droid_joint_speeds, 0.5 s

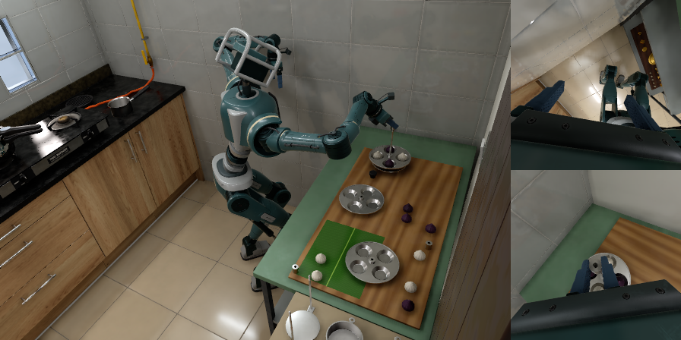R joints 113 57 -103 107 -114 66 60, 581 -271 225, 70 -4 -71, -5 -100 0, 20. L joints 13 116 21 133 132 -96 47, 251 299 267, 0 0 -100, 0 -100 0, 110. Torso joints 294. Base. Camera -265 -1489 1143, 15 78 -61, 95 -27 -12

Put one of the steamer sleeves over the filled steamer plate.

[-0.12, 0.02, -0.13, 0.06, -0.21, -0.15, 0.16, 0.87, 0.00, 0.00, 0.00, 0.00, 0.00, 0.00, 0.00, 0.00, -0.001, 0.000, 0.000, 0.000]
